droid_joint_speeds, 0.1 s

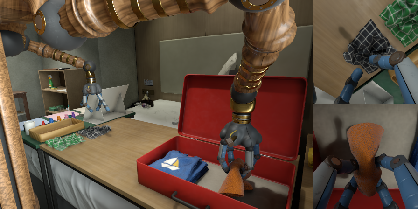R joints 85 96 -123 111 84 -57 -21, 482 -573 103, 0 1 -100, 69 73 0, 29, tips 0 -23 179, 28 0 180, 2 26 179, -27 0 179. L joints 71 96 -112 120 84 -68 50, 545 395 179, 0 1 -100, -100 -3 0, 26, tips 0 23 179, 146 0 157, 0 -23 179, -146 0 157. Torso joints 395. Base. Camera -184 -768 502, 75 63 -23, 64 -77 -4

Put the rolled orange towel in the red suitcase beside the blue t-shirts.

[-0.05, -0.05, -0.03, 0.07, -0.12, 0.00, 0.16, 0.87, 0.000, 0.000, 0.000, 0.000, 0.000, 0.000, 0.000, 0.000, 0.000, 0.000, 0.000, 0.000, 0.00, 0.00, 0.00, 0.00, 0.00, 0.00, 0.00, 0.86, 0.000, 0.000, 0.000, 0.000, 0.000, 0.000, 0.000, 0.000, 0.000, 0.000, 0.000, 0.000, 0.000, 0.000, 0.000, 0.00]
